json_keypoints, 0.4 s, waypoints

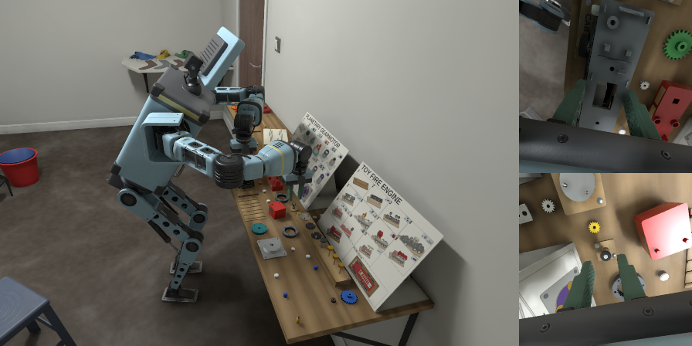R 569 -315 64, 0 -1 -100, -97 -26 0, 30. L 354 -93 83, 0 0 -100, 97 26 0, 49. Base. Camera 375 -1481 871, 3 86 -51, 100 -2 4
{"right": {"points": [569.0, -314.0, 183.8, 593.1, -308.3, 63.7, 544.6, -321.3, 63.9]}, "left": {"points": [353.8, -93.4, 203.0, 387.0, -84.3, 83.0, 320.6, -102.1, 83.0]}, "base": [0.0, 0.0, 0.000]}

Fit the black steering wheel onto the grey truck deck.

{"right": {"points": [568.7, -313.2, 184.1, 592.9, -308.0, 64.0, 544.4, -321.1, 64.2]}, "left": {"points": [350.5, -108.7, 197.1, 379.9, -101.5, 77.1, 321.6, -117.0, 77.1]}, "base": [0.0, 0.3, 0.000]}
